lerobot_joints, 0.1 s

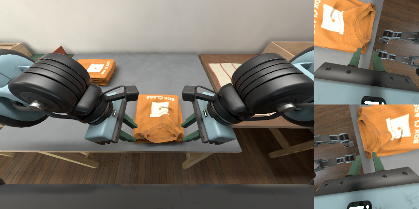R joints 126 46 -81 139 -84 74 3, 352 -89 91, 3 37 -93, 100 0 4, 33. L joints 117 42 -71 138 -86 81 4, 351 77 91, 2 -38 -93, -100 1 -2, 33. Torso joints 300. Base. Head 0 52. Camera 221 0 393, 62 0 -79, 0 -100 0
{"right_j1.pos": 126.0, "right_j2.pos": 46.5, "right_j3.pos": -80.8, "right_j4.pos": 138.9, "right_j5.pos": -84.2, "right_j6.pos": 74.2, "right_j7.pos": 2.7, "right_grip.pos": 30, "left_j1.pos": 116.6, "left_j2.pos": 42.3, "left_j3.pos": -71.3, "left_j4.pos": 137.8, "left_j5.pos": -86.5, "left_j6.pos": 81.2, "left_j7.pos": 4.4, "left_grip.pos": 30, "t1.pos": 299.8, "forward.pos": 0.0, "left.pos": 0.0, "turn_left.pos": 0.0, "pan.pos": 0.0, "tilt.pos": 52.0}

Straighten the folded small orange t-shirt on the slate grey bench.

{"right_j1.pos": 126.1, "right_j2.pos": 46.5, "right_j3.pos": -80.6, "right_j4.pos": 138.7, "right_j5.pos": -83.6, "right_j6.pos": 74.3, "right_j7.pos": 2.3, "right_grip.pos": 30, "left_j1.pos": 116.8, "left_j2.pos": 42.2, "left_j3.pos": -71.1, "left_j4.pos": 137.6, "left_j5.pos": -86.0, "left_j6.pos": 81.3, "left_j7.pos": 4.4, "left_grip.pos": 30, "t1.pos": 299.7, "forward.pos": 0.2, "left.pos": 0.0, "turn_left.pos": 0.0, "pan.pos": 0.0, "tilt.pos": 51.9}
